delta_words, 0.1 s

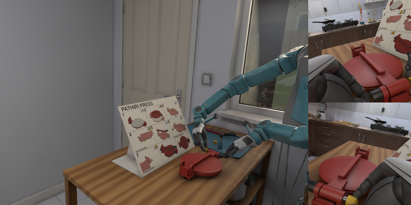R 268 424 956, 30 82 -49, -69 -17 -70, 5, tips 15 31 124, 16 59 125, 7 44 63. L 349 424 880, -51 82 27, 67 18 72, 0, tips 13 -38 124, 18 -49 125, 6 -44 71. Base. Camera 466, 1 21 98, 100 -4 0

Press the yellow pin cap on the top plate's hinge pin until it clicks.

R left 3 away 3 close 5t501513496i502487495m500501499 L left 1 away 1t502497500i499498500m500500500 B500500500
